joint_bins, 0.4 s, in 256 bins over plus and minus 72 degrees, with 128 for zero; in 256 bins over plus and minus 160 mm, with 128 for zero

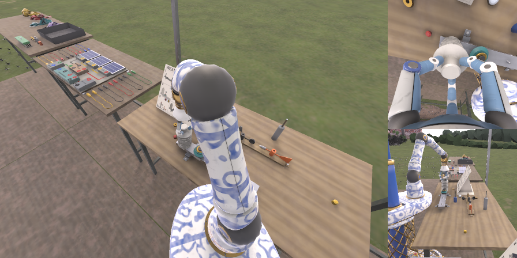R joints -24 24 -21 105 10 54 157, 499 57 176, 0 -1 -100, -92 -39 0, 38, tips 0 -28 147, 20 13 146, -25 13 146. Torso joints 586. Base. Head -14 50. Camera 15 133 756, 62 -16 -77, -25 -97 0

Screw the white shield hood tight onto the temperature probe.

141 127 144 128 121 127 53 91 128 125 128 132 130 128 126 129 128 128 128 128 128 128 128
